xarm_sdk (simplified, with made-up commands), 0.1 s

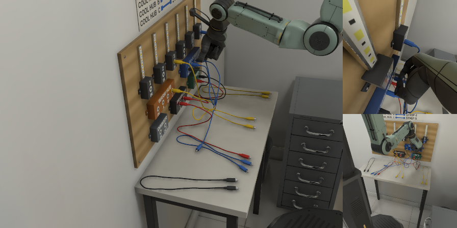R 615 48 197, 23 39 -89, 33 -89 -30, 0, tips 22 44 129, 24 67 132, 8 54 75, -14 52 67. Base. Camera -223 1051 780, 61 -59 -53, -72 -69 -6
arm.set_servo_cartesian([615.0, 48.4, 196.8, -161.2, -19.3, 13.9])
arm.set_gripper_position(0)
arm.move_thumb(22.0, 43.9, 128.9)
arm.move_index(24.4, 67.3, 131.5)
arm.move_middle(8.3, 54.3, 75.2)
arm.move_ring(-13.8, 52.2, 67.0)
base.move(0.0, 0.0, 0.0)

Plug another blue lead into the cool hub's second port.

arm.set_servo_cartesian([621.7, 51.8, 197.6, -161.2, -19.5, 14.1])
arm.move_thumb(24.0, 58.9, 121.4)
arm.move_index(27.4, 52.3, 123.0)
arm.move_middle(8.3, 54.3, 74.6)
arm.move_ring(-13.8, 52.2, 66.4)
base.move(0.2, 0.0, 0.0)
